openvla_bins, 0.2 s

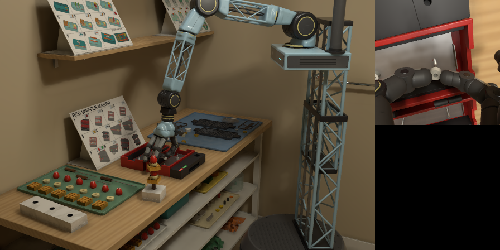R -107 151 2087, -8 98 20, -69 9 -72, 10, tips 0 -20 159, 30 94 177, 0 13 160, -30 94 176. Camera 825, 0 -96 -29

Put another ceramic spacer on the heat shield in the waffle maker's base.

128 129 128 129 128 128 0 128 128 128 128 128 128 128 128 128 128 128 128
